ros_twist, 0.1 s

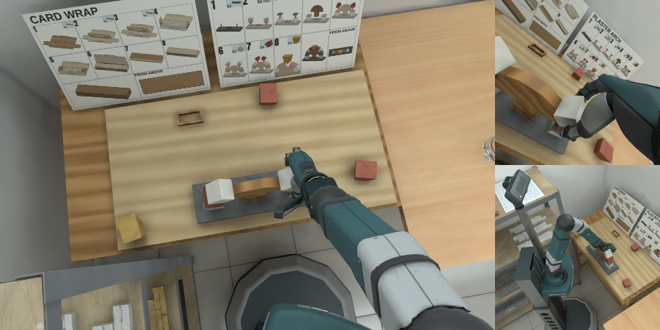R 415 247 188, -11 3 -99, 90 43 -8, 64, tips 15 7 124, 21 86 126, 4 86 126. Base. Camera 216 297 1087, 21 7 -98, 35 -94 1

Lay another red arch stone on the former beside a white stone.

twist: {linear: {x: 0.086, y: 0.055, z: 0.168}, angular: {x: 0.06, y: -0.02, z: -0.04}}
gripper: {position: 0.078}
thumb: {thumb_x: 0.000, thumb_y: 0.000, thumb_z: 0.000}
index: {index_x: 0.000, index_y: 0.000, index_z: 0.000}
middle: {middle_x: 0.000, middle_y: 0.000, middle_z: 0.000}
cmd_vel: {linear: {x: 0.000, y: 0.000}, angular: {z: 0.00}}
